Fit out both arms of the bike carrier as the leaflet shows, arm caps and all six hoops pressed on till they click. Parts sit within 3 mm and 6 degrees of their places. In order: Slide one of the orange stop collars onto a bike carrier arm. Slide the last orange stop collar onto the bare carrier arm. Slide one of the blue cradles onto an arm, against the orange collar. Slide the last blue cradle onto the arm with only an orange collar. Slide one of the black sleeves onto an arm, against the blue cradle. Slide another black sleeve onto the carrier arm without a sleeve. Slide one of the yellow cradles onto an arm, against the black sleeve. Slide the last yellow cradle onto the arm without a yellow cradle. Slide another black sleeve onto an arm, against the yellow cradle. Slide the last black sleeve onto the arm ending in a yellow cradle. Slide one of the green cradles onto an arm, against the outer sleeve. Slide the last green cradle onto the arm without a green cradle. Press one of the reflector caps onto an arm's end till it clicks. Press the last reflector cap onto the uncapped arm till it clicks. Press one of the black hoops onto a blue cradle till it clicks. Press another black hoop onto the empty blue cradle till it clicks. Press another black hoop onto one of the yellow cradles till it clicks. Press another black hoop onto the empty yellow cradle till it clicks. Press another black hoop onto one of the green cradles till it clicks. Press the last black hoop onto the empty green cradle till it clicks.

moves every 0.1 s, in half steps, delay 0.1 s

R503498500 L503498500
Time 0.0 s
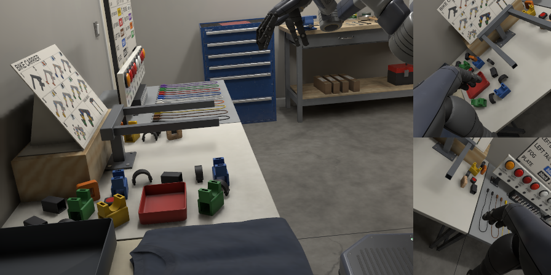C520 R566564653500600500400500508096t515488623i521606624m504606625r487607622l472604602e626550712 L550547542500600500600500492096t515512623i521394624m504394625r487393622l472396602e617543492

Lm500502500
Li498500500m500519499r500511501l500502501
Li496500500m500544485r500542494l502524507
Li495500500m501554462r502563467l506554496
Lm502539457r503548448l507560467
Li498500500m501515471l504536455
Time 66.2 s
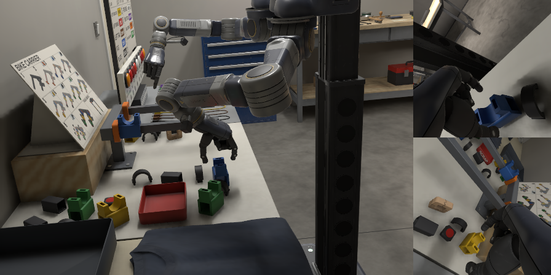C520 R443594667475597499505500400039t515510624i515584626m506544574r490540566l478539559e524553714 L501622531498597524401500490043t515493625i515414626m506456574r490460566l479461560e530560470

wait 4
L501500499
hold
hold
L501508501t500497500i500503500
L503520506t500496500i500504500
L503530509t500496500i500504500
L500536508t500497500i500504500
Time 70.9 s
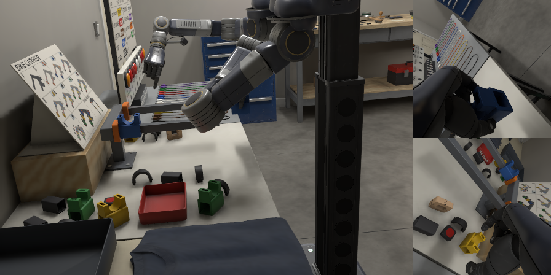C520 R443594667475597499505500400039t515510624i515584626m506544574r490540566l478539559e524553714 L522605618477597500499499400023t515481624i515430626m507455563r490458556l478458551e493585533

L452488534501484501500
L453492514e492486491
L465496503e495490483
L482498498501500501500e499496487
hold
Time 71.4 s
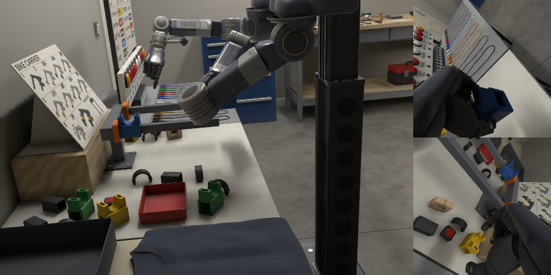C520 R443594667475597499505500400039t515510624i515584626m506544574r490540566l478539559e524553714 L512603623476597499506500400023t515481624i515430626m507455563r490458556l478458551e491582534

hold
L501498499
hold
L500498497501500501500
L499496499
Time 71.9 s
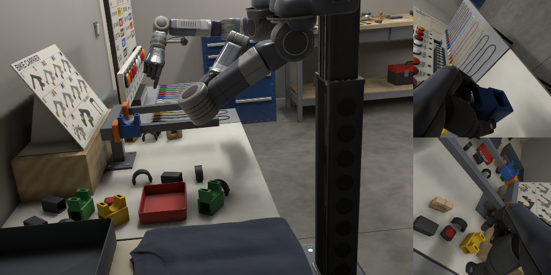C520 R443594667475597499505500400039t515510624i515584626m506544574r490540566l478539559e524553714 L511603623476597499506500400023t515481624i515430626m507455563r490458556l478458551e491582533

L493496498501498501500
L490498498
L487500498
L486500497
L487498495
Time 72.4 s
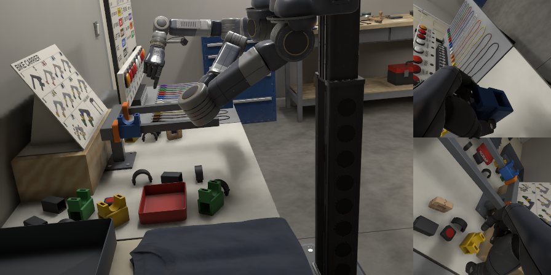C520 R443594667475597499505500400039t515510624i515584626m506544574r490540566l478539559e524553714 L508603623475597499507501400023t515481624i515430626m507455563r490458556l478458551e491582532

L492498497
L496498498
hold
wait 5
L504498496
hold
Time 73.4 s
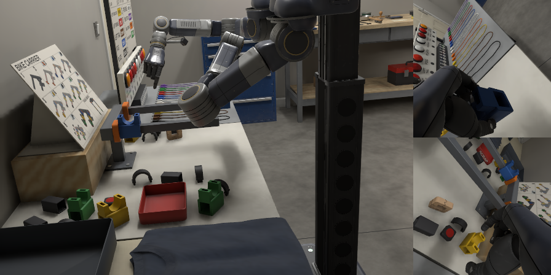C520 R443594667475597499505500400039t515510624i515584626m506544574r490540566l478539559e524553714 L506603623475597499507501400023t515481624i515430626m507455563r490458556l478458551e491582531

L503500497
hold
L499498499
L485498498
L466498496
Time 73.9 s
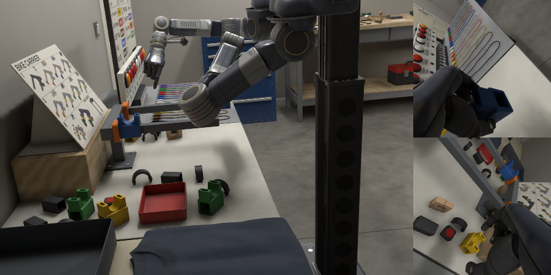C520 R443594667475597499505500400039t515510624i515584626m506544574r490540566l478539559e524553714 L506603623475597499507501400023t514481624i515430626m507455563r490458556l478458551e491582530

L439498494
L417498493e500488467
L405500492e497484470
L403498492
L404498491
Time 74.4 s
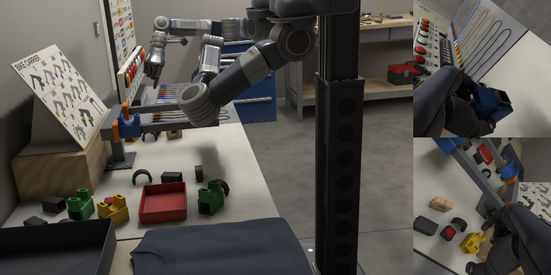C520 R443594667475597499505500400039t515510624i515584626m506544574r490540566l478539559e524553714 L485603621475597499507501400023t515481624i515430626m507455563r490458556l478458551e491579523

L405498492
L405498492
L405498492e490480504
L405498492e487476509
L403498492
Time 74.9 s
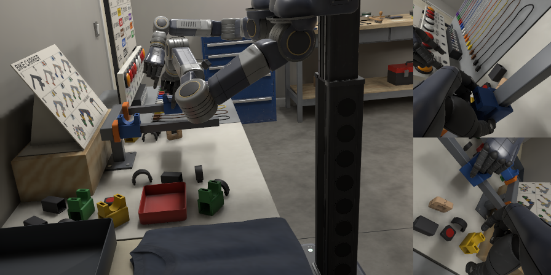C520 R443594667474597499505500400039t515510624i515584626m506544574r490540566l478539559e524553714 L458603620475597499507501400023t515481624i515430626m507455563r490458556l478458551e489575523

L405498492
L414498493
L434498493
L455498496
L472498496
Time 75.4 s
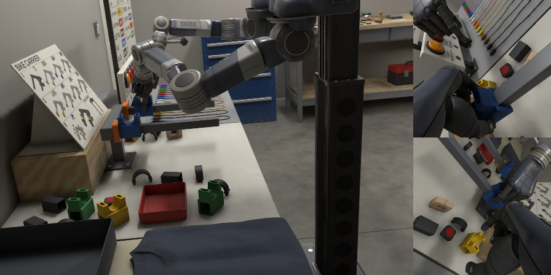C520 R443594667475597499505500400039t515510624i515584626m506544574r490540566l478539559e524553714 L435603619476597499507501400023t515481624i515430626m507455563r490458556l478458551e486571529

L483498497
hold
hold
L500498497
hold
Lt501484497i502516496r500499500
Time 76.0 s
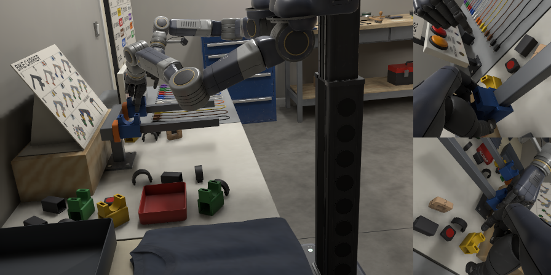C520 R443594667474597499505500400039t515510624i515584626m506544574r490540566l478539559e524553714 L432603618475597499507501400024t515481624i515430626m507455563r490458556l478458551e486571531

L503498497t500494499i500506499r500499500
L506498497t500501500i500499500r500501500
Lt500502500i500498500r500501500
Lt500503500i500497500
Lt500504500i500497500
Lt500509500i500489500m500501505r500500503l501502502
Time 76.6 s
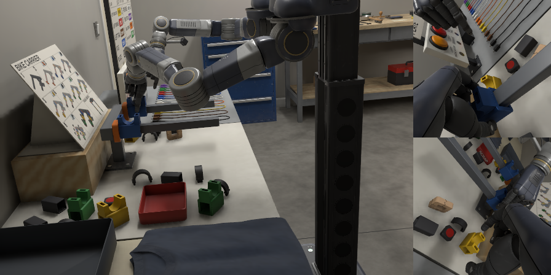C520 R443594667475597499505500400039t515510624i515584626m506544574r490540566l478539559e524553714 L432603618475597499507501400030t515485625i515425626m507455563r490458556l478458551e486571530

Lt500506500m500502507r500501504l501502503
Lt500503500i500494500m500501507r500501507l500502506
Lm500500506
R513498499 L504492499r500500504l500500503
R530498500 L507480499r500500502l501500502e496486498
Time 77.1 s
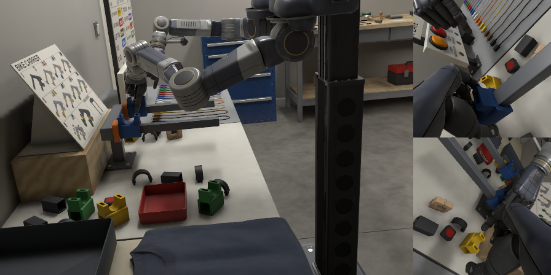C520 R444594667475597499505500400039t515510624i515584626m506544574r490540566l478539559e525553714 L432602618475597499507501400039t515490625i515416626m507457573r490459564l478461558e486571530

R554498502 L513458496m500500501r500500502e493478496
R581498501 L519436494e492472494
R585498503 L522418488l500500501e489462494
R565498502 L522410480e490458490
R538498500 L530432485e493468490
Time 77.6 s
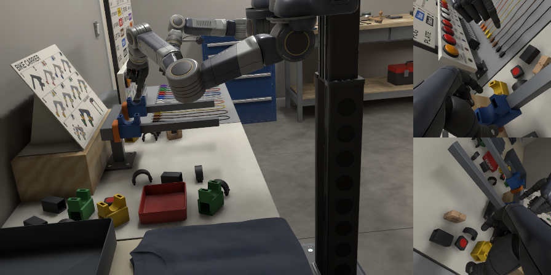C520 R462594668474597499505500400039t515510624i515584626m506544574r490540566l478539559e542555718 L437585616475597499507501400039t515490625i515416626m507457574r490459566l479461560e484562527

L549468506
L552492517
R501498499 L542496516
L528498509
hold
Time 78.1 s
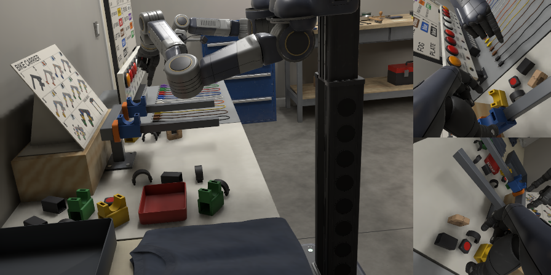C520 R463594668474597499505500400039t515510624i515584626m506544574r490540566l478539559e543555718 L447580619475597499507501400039t515490625i515416626m507457574r490459566l479461560e484561527

hold
L501498499
hold
hold
hold
B507502500
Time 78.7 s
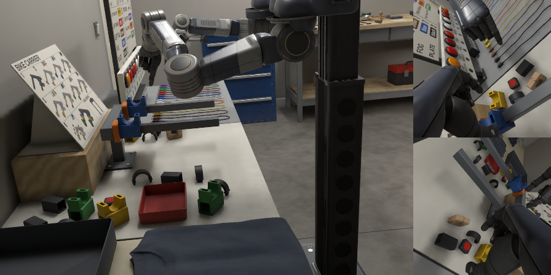C520 R463594668475597499505500400039t515510624i515584626m506544574r490540566l478539559e543555718 L447580619475597499507501400039t515490625i515416626m507457574r490459566l479461560e484561527

B518507500
B530512500
B540515501
B547517501
B548518501
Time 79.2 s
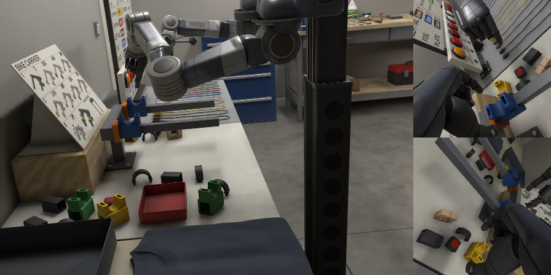C520 R446594660474597499505500400039t515510624i515584626m506544574r490540566l478539559e525555710 L430580611475597499507501400039t515490625i515416626m507457574r490459566l479461560e467561519

B545517500
B539515500
B530512500
B518507501
hold
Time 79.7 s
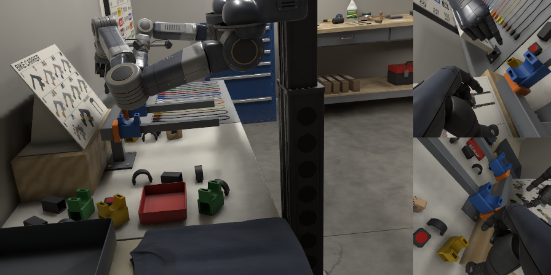C520 R427594651475597499505500400039t515510624i515584626m506544574r490540566l478539559e508555702 L411581603475597499507501400039t515490625i515416626m507457574r490459566l479461560e448561511

R507498502
hold
hold
hold
hold
